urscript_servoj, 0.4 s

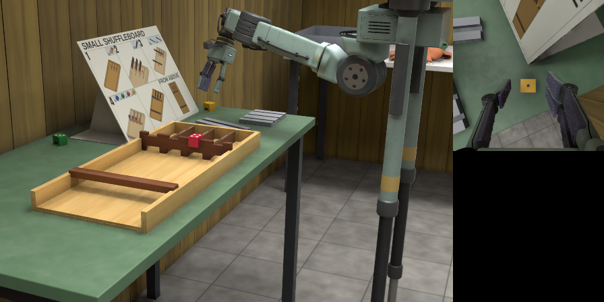R joints 5 105 103 60 90 103 -129, 802 -277 84, 16 39 -91, 92 -39 0, 56. Torso joints 608. Base. Camera -140 1724 543, 38 -87 -30, -91 -41 1
servoj([0.0904, 1.8379, 1.7924, 1.0532, 1.5662, 1.7993, -2.2457])
rq_move(136)
set_torso([0.608])
set_base([0.000, 0.000, 0.0000])

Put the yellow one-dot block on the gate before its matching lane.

servoj([0.0862, 1.8093, 1.8053, 1.0688, 1.5793, 1.7722, -2.2674])
